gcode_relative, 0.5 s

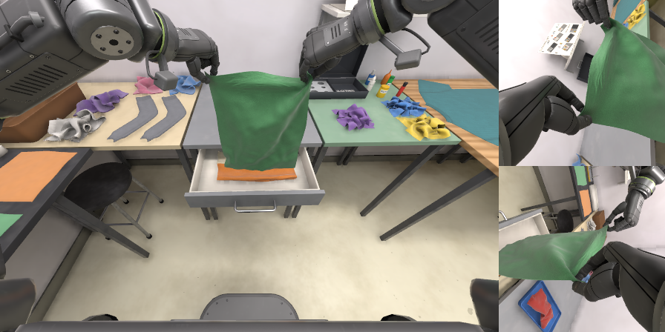R 527 -128 1107, 58 1 -81, -7 100 -4, 0, tips 12 34 103, 15 45 104, 5 38 52, -9 36 47, -18 35 43. L 525 88 1106, 49 0 -87, -60 73 -34, 0, tips 13 -34 103, 14 -47 104, 5 -38 53, -9 -36 47, -18 -35 43. Base. Head 0 49. Camera 132 0 1268, 66 0 -75, 0 -100 0

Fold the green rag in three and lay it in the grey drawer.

T1 G91 G1 X-14.6 Y0.9 Z-36.6 A-0.3 B5.2 C0.7 S0.0
T2 G91 G1 X-14.9 Y0.8 Z-37.7 A0.3 B5.4 C-1.3 S0.0
